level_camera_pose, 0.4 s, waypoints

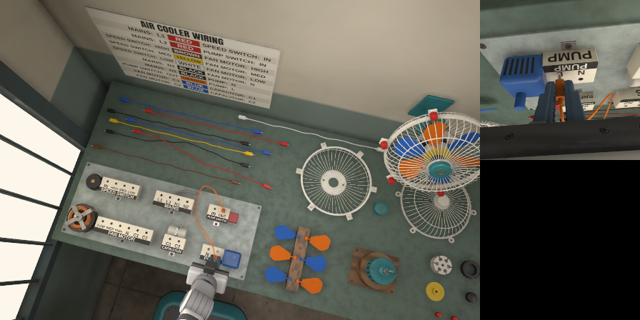R -77 1189 9, 14 85 52, -97 0 26, 11. Base. Camera 1255, 0 96 27, 100 0 0
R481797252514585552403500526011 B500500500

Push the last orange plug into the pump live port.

R482798256514584552403500526000
